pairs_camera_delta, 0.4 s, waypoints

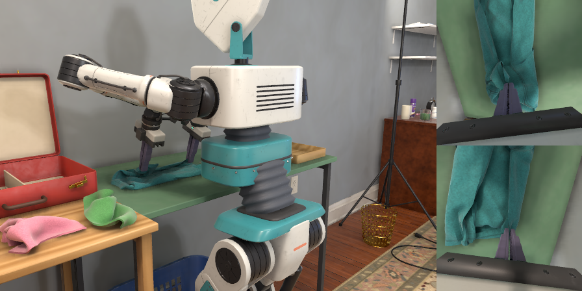R -120 56 1620, -23 87 44, -63 -48 61, 5. L -274 78 1400, -23 87 44, 63 48 -61, 2. Base. Camera 421, 0 -98 -20

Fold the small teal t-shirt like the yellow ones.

R: position x=+1 y=+3 z=+0 rotation rx=+1.2 ry=-0.3 rz=+1.2 grip=+2 | L: position x=+1 y=+17 z=+0 rotation rx=+0.0 ry=-0.4 rz=-0.1 grip=-2 | base forward=+0 left=+0 turn_left=+0.0
